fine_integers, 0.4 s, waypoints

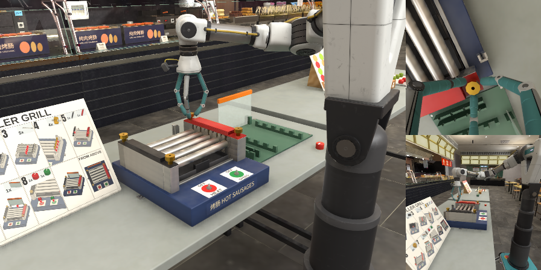R 615 -265 939, 0 0 -100, 46 -89 0, 29, tips 0 -21 198, 18 11 199, -18 11 199. Base. Camera -140 641 1326, 57 -73 -37, -80 -61 -2
61488,-26508,93886,30512,7465,73,2915,0,-2098,19846,1814,1055,19917,-1763,1136,19930,0,0,0

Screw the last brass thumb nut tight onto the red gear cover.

61409,-26493,93868,21916,22526,56,3160,0,-2218,19972,1923,1113,19918,-1860,1153,19927,1,0,1
